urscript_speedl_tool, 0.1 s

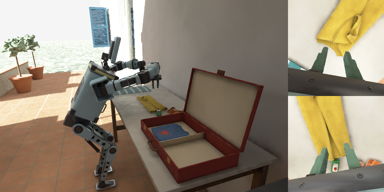R 98 483 1743, 1 100 -1, 95 0 31, 37. L -17 496 1997, 9 99 -8, -74 1 -67, 37. Base. Camera 1480, -1 31 95, 100 3 0

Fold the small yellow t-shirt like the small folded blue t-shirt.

speedl(in_tool([0.007, 0.003, 0.016, 0.00, 0.00, 0.00]), a=5) # right
rq_move(177) # right
speedl(in_tool([0.002, -0.038, -0.011, -0.05, -0.15, 0.49]), a=5) # left
rq_move(170) # left
set_base([0.000, 0.000, 0.00])
